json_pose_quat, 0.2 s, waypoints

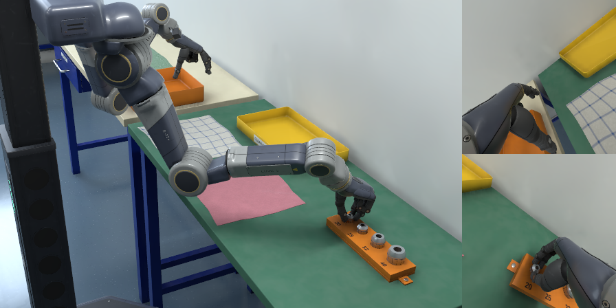R 551 -454 38, 5 4 -100, 100 0 5, 12, tips 15 31 124, 24 59 126, 6 57 125, -10 43 56, -22 42 51. L 470 332 146, 0 0 -100, -100 0 0, 96, tips 15 12 123, 23 -106 124, 6 -106 125, -10 -40 67, -21 -39 60. Base. Camera -265 -1406 858, 40 78 -48, 89 -45 2
{"right": {"position": [0.551, -0.454, 0.038], "rotation": [0.006, 0.707, 0.707, 0.033], "gripper": 0.012, "thumb": [0.015, 0.031, 0.124], "index": [0.024, 0.059, 0.126], "middle": [0.006, 0.057, 0.125], "ring": [-0.010, 0.043, 0.056], "little": [-0.022, 0.042, 0.051]}, "left": {"position": [0.470, 0.332, 0.146], "rotation": [0.001, 0.707, -0.707, 0.001], "gripper": 0.096, "thumb": [0.015, 0.012, 0.123], "index": [0.023, -0.106, 0.124], "middle": [0.006, -0.106, 0.125], "ring": [-0.010, -0.040, 0.067], "little": [-0.021, -0.039, 0.060]}, "base": [0.000, 0.000, 0.000]}

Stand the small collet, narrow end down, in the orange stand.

{"right": {"position": [0.551, -0.455, 0.038], "gripper": 0.001, "thumb": [0.016, 0.043, 0.121], "index": [0.022, 0.050, 0.123], "middle": [0.006, 0.053, 0.123], "little": [-0.021, 0.041, 0.052]}, "left": {"position": [0.466, 0.329, 0.143], "thumb": [0.015, 0.008, 0.124], "index": [0.023, -0.100, 0.125], "middle": [0.006, -0.102, 0.125], "ring": [-0.010, -0.040, 0.066], "little": [-0.022, -0.039, 0.060]}}
